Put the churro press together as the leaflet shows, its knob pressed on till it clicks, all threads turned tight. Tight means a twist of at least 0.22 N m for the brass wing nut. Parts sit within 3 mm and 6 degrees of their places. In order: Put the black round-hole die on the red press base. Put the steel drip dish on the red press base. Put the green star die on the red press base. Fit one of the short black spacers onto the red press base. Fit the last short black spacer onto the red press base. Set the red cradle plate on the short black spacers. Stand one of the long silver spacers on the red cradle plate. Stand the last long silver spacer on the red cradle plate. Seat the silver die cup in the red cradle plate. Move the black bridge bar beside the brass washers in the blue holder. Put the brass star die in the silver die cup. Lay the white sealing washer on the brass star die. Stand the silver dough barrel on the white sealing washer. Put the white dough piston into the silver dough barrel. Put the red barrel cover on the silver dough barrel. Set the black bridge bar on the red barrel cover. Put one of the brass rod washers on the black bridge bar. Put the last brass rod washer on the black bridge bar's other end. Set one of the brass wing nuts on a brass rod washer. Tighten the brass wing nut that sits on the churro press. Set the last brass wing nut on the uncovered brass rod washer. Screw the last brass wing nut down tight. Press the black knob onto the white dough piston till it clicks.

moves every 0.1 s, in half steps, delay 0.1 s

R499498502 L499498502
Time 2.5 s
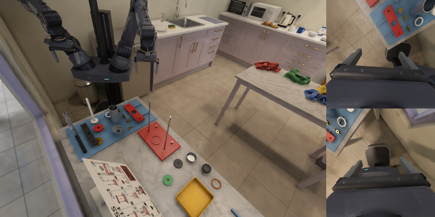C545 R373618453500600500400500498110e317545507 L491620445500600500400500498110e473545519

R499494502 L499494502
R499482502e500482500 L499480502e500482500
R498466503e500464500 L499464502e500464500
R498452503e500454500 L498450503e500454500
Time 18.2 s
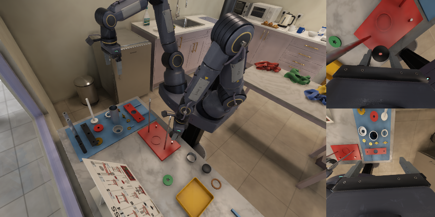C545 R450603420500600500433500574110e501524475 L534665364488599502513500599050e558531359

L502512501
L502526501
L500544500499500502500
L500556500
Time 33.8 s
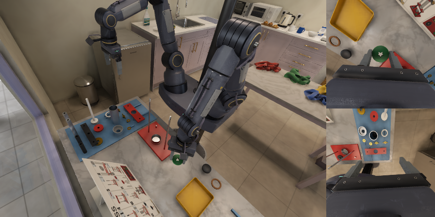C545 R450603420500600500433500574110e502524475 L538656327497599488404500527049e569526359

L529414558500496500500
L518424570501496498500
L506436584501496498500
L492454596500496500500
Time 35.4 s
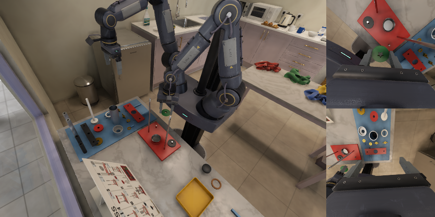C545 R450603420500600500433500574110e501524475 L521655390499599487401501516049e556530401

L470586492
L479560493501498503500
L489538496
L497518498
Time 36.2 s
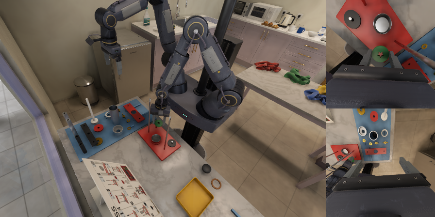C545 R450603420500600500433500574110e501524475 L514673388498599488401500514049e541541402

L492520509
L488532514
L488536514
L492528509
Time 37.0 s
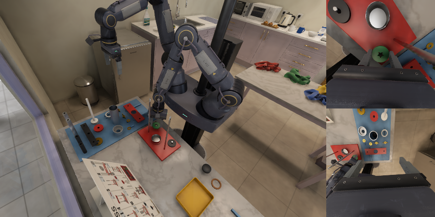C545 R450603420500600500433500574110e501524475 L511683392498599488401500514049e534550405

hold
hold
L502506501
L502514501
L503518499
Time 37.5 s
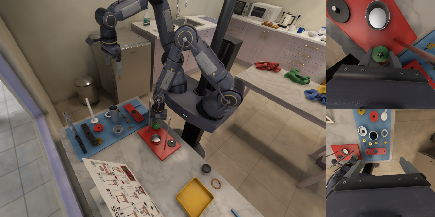C545 R450603420500600500433500574110e501524475 L511684392498599488401500514049e533551406

L503514499500500500514
L503508499
hold
hold
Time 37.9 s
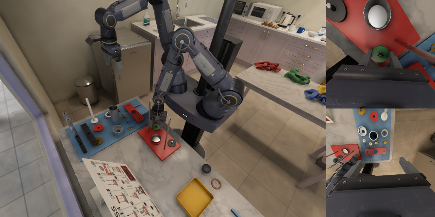C545 R450603420500600500433500574110e501524475 L511687391498599488401500514059e532553406

R504500497499500502460 L502496501
R499506490498500503460 L502486501
R492516477495500504460 L502470501
R483534456493500508500 L503444499
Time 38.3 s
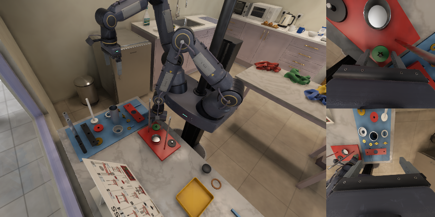C545 R449604419499600499433500574110e500524474 L511685392498599488401500514063e534551406

R476550436489500512460 L503420499503500499500
R470560423487500515460 L503402499
R467566417484500516463 L503394499
R467566417484500516500 L503392502501500498500
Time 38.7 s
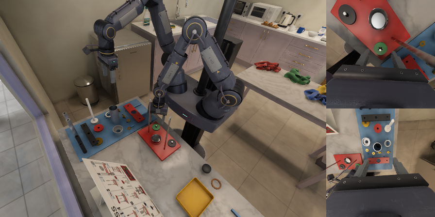C545 R443616405490599491433500574070e490527467 L511667392498599489401500514063e547536402

R466564419484500516500 L504392500503500499500
R465564416486500517500 L508394493
R463566415485500519500 L520394486
R465564416483500518500 L535408471501500498500
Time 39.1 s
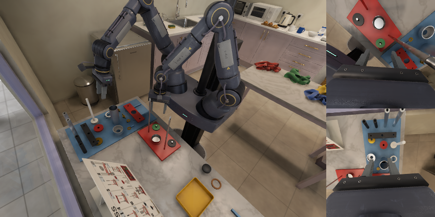C545 R435630387479596481433500574040e480534454 L512644391498600491401500514063e566524397

R465564416483500518500e459542431 L550418457503500499500
R465564416486500517500e467546424 L562438443503500499500
R463564415484500516500e477546414 L573454436
R463564415483500518500e489548406 L578468431501500498500
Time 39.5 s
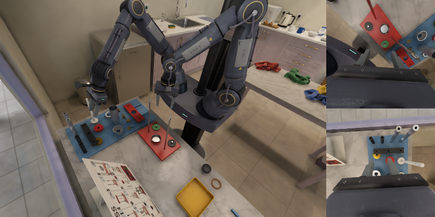C545 R427644369468590471433500574040e473543438 L523628381499600493401500514063e585518384

R464564418483500518500e500550399 L581472429
R467558424486500517500 L581476429501500498500
R469550432488500514500 L579474430501500498500
R478536449491500511500 L579474430
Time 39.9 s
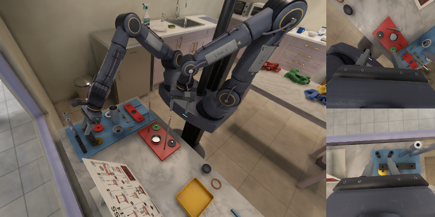C545 R419658352458582462433500574040e474554418 L539622366499600494401500514063e607519369

R485522469493500508500 L579476430501498498500
R493508484 L581474429
L579474430500500500500
L579474430500500500500
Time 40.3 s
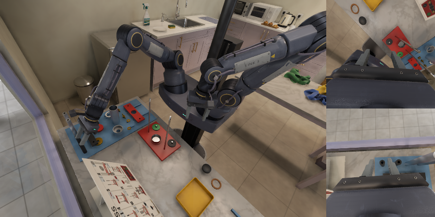C545 R416663346455579459433500574040e476558411 L556617350499600496401500514063e632530355

L579474430501500498500
L579472430
L578472431501500498500e569554504
L579472430e561552507
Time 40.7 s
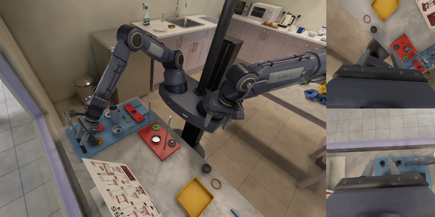C545 R416663346455579459433500574040e476558411 L572612335499600498401499514063e651543353

L579472430e547542510
L578472431501500498500e536532513
L578472431e527526513
L572474433e517518510
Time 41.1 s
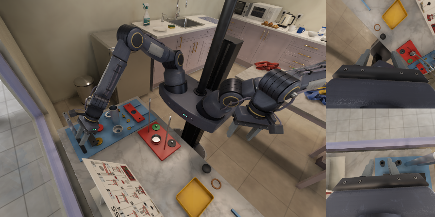C545 R416663346455579459433500574040e476558411 L589606320499600500401499514063e660552356

L566476441499498497500e510512506
L549482459e504506500
L531486474
L513492489
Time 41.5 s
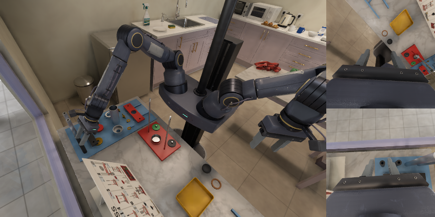C545 R416663346455579459433500574040e476558411 L601602309500600500401500513063e662555356

hold
hold
L501498503500500500500
hold
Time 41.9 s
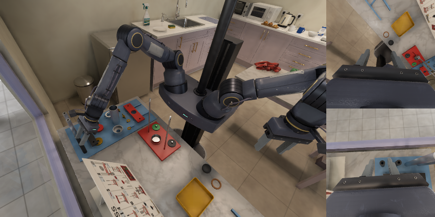C545 R416663346455579459433500574040e476558411 L602602307500600500401500513063e662554356

R500498504
hold
hold
hold
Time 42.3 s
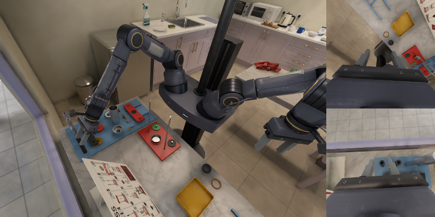C545 R416663346455579459433500574040e476558411 L602602307500600500401500513063e662554356

R496506503
R492516502
R494532503
R496542503
R499542502
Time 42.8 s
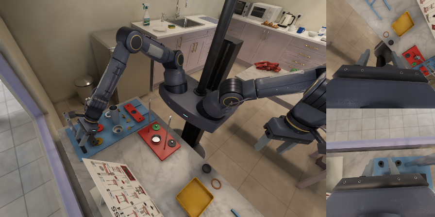C545 R415668346455579459433500574040e475562408 L602602307500600500401500513063e662554356

R499536502
R501522503
R501514503
hold
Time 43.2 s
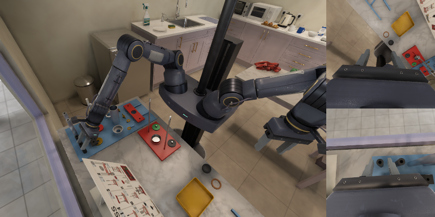C545 R415674346455579459433500574040e477566403 L602602307500600500401500513063e662554356

hold
hold
R501500503499500502475
hold
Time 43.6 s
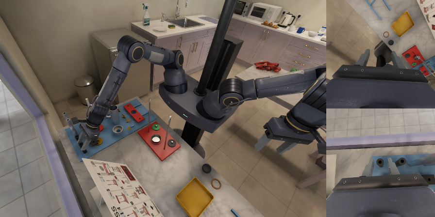C545 R415675346454579458433500574040e478567402 L602602307500600500401500513063e662554356

R502500501500500500500
R499498502
hold
hold
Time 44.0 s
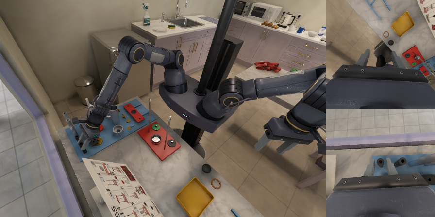C545 R415675346454579459433500574020e478567402 L602602307500600500401500513063e662554356

hold
hold
R501492503
R501478503
R501458503
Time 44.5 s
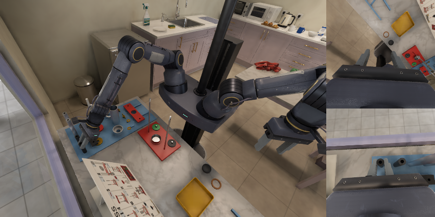C545 R415673346454579459433500574019e477565403 L602602307500600500401500513063e662554356

R503436504
R516428504500504500500
R538434505500508500500
R563442506500512500500
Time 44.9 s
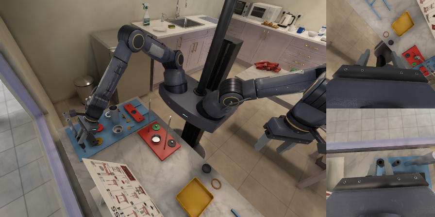C545 R418660347453579460435500576019e481555409 L602602308500600500401500513063e662554356

R580442508500514500500e593440481
R587440508500516500500
R591436510500518500500
R591436510500518500500
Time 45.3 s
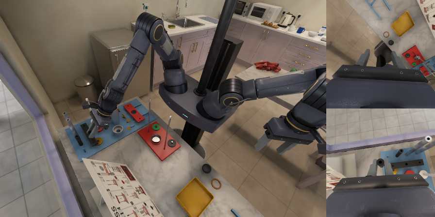C545 R436647348449578465444500583019e502542406 L602602307500600500401500513063e662554356

R588440511500518500500
R586440510501518498500
R589438509501518498500
R589438509500516500500
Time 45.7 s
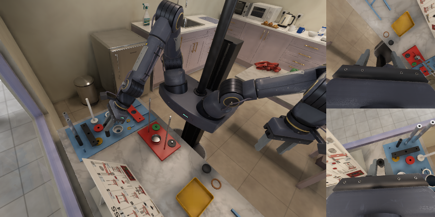C545 R455634349445579472455500589019e518532412 L602602307500600500401500513063e662554356

R589438509500516500500
R589438509500518500500
R591438510500518500500
R588440511502518501500
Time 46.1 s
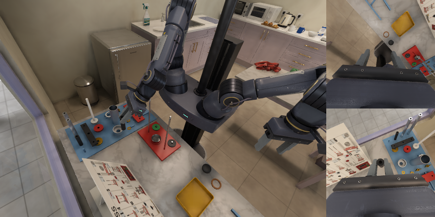C545 R475620351442579479467501594019e530526421 L602602307500600500401500513063e662554356

R589440509502518501500
R594440509500518500500
R593444511500516500500
R595446510500518500500
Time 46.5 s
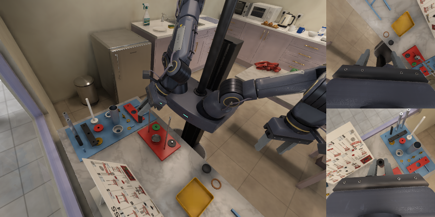C545 R495608352439578487479500598019e539523428 L602602307500600500401500513063e662554356

R595450510500518500500
R596458508500518500500
R592470508500516500500
R576482508500512500500
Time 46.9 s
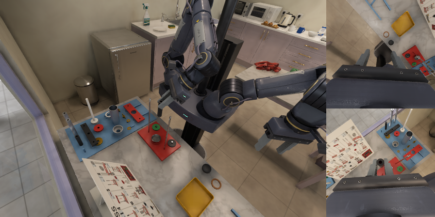C545 R515599354438578495492500600019e548524429 L602602307500600500401500513063e662554356

R552492506500508500500
R528498504
R508500502500502500500
hold
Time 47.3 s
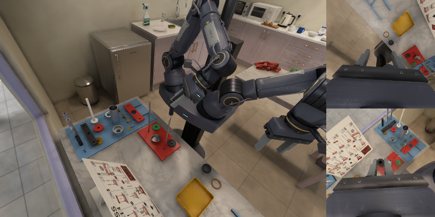C545 R523598354438578497496500600019e551525429 L602602308500600500401500513063e662554356

hold
L499498502
hold
hold
hold
R498498503
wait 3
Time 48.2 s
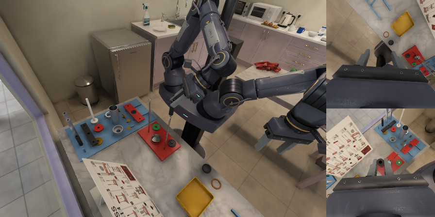C545 R522598354438578497496500600019e551525429 L602602307500600500401500513063e662554356

R499508502
R499516502
R499518502
R501514503
R501510503
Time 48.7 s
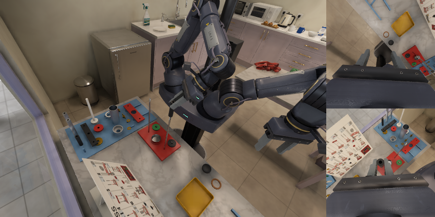C545 R522602354438578498496500600019e552526428 L602602307500600500401500513063e662554356

R501508503
hold
hold
hold
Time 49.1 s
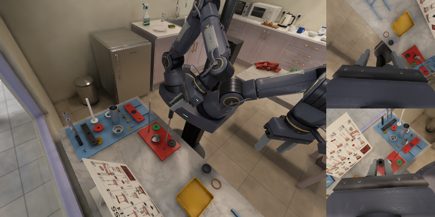C545 R523603354438578497496500600019e552526427 L602602307500600500401500513063e662554356

R499510502
R499524502
R498546503
R498568503
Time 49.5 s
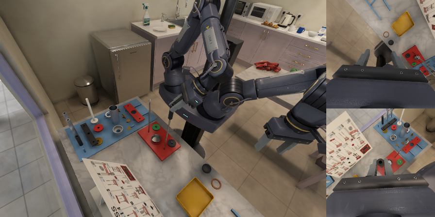C545 R522607354438578497496500600019e553527425 L602602307500600500401500513063e662554356

R499582502
R501588503e514526459
R501590503e516530456
R501590503e522536457
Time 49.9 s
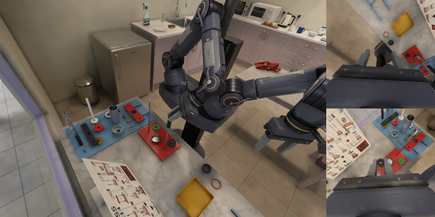C545 R522625354438578498496500600019e557533417 L602602307500600500401500513063e662554356

R500592504
R499590502
R499590502
R501588503
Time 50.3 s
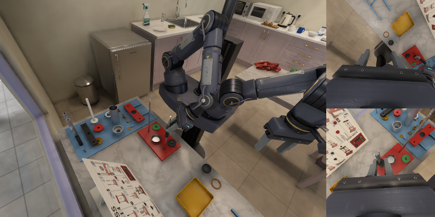C545 R522645354438578498496500600019e562543407 L602602307500600500401500513063e662554356

R501588503
R501590503
R501578503
R501562503
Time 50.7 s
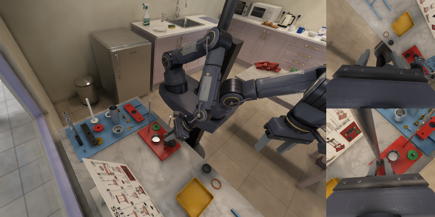C545 R522664354438578498496500600019e567555399 L602602307500600500401500513063e662554356

R501542503
R499524502501500498519
R501508503
hold
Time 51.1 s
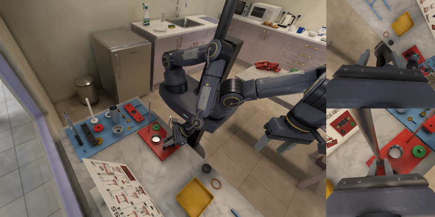C545 R522672354438579498496500600020e568560396 L602602307500600500401500513063e662554356

hold
hold
R505490503
R514480503
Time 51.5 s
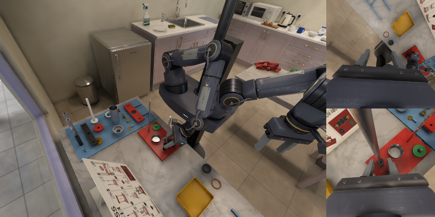C545 R523672354438579498496500600038e569559397 L602602307500600500401500513063e662554356

R526466503
R535458504
R530464503
R521474503
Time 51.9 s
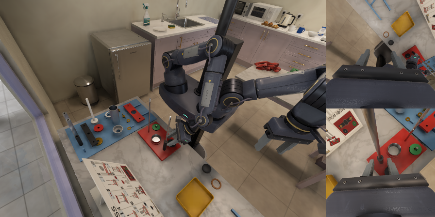C545 R529665354438579498496500600038e570554401 L602602307500600500401500513063e662554356

R508488502
R502494501
hold
hold
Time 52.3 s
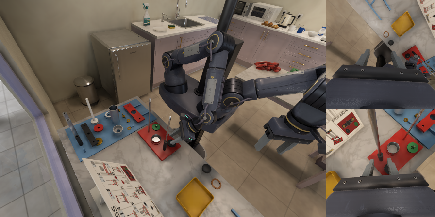C545 R530662354438579498496500600038e570553402 L602602307500600500401500513063e662554356

R499500490498500499503
R499500474499500497500
R495500449500500496500
R487500429499500493500
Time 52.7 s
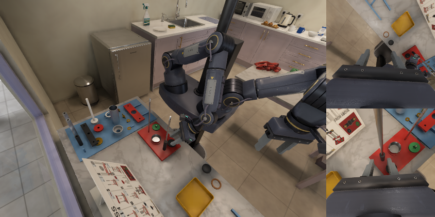C545 R530662350439579498496500600040e567555399 L602602307500600500401500513063e662554356

R471502417500500491500
R454502419500500488500
R429500435501500487500
R412500460501500487500
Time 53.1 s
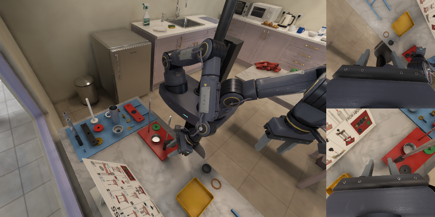C545 R523663333445584498496500600041e554559390 L602602307500600500401500513063e662554356

R401500483498500487500e412492480
R401500504499500490500e417484492
R402498518500500491500
R400498526499500493500
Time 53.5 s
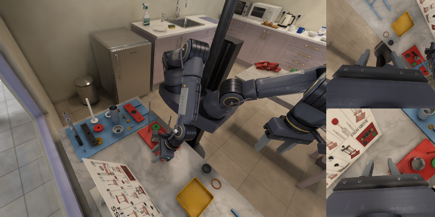C545 R502663330453588499497500600041e535557387 L602602307500600500401500513063e662554356

R403498530498498492500
R402500532500500491500
R400500531500500491500
R404498528499500493500
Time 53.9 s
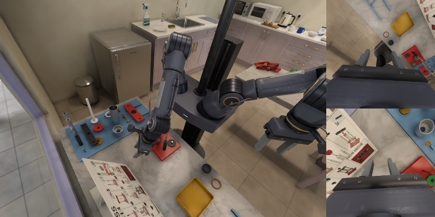C545 R480664336459591499496499600041e519554390 L602602307500600500401500513063e662554356

R400498531499500493500
R403498530499500493500
R402498532499500493500
R403498530500500491500
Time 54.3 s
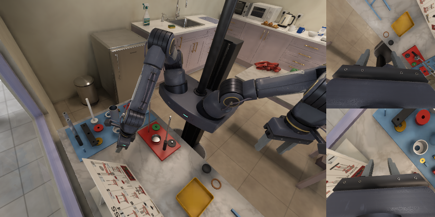C545 R459664342464593499496500600041e502554395 L602602307500600500401500513063e662554356

R400498531500500491500
R400500531500500491500
R400500531499500493500
R403500530499500493500
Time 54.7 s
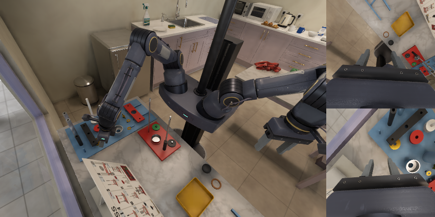C545 R438664349470595499496500600041e485558402 L602602307500600500401500513063e662554356

R403498530499500493500
R403498530499500493500
R408500529499500493500
R422500525499500493500
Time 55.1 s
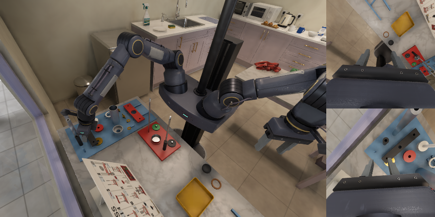C545 R417664355476597499496500600041e472567408 L602602307500600500401500513063e662554356

R444498519500500496500
R463498513499500497500
R484498507
R495498504
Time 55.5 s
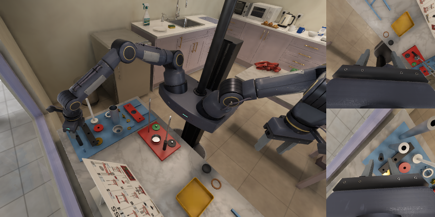C545 R406664358479598499496500600041e467573410 L602602307500600500401500513063e662554356

hold
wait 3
R502498501
hold
R502498501
